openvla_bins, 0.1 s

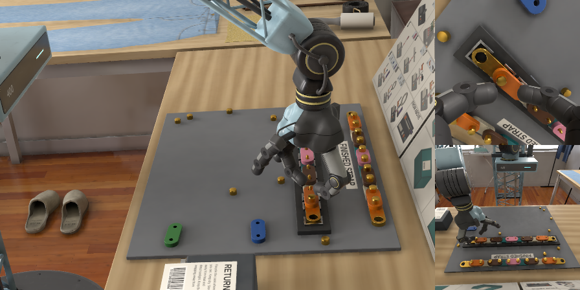R 172 78 1304, 4 85 52, -65 -37 67, 23, tips 0 -24 158, 30 111 168, 0 22 160, -30 113 166. Camera 1512, -9 -88 -47

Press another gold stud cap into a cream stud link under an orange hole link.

124 122 137 129 140 134 40 128 128 128 128 129 127 128 128 128 128 128 128
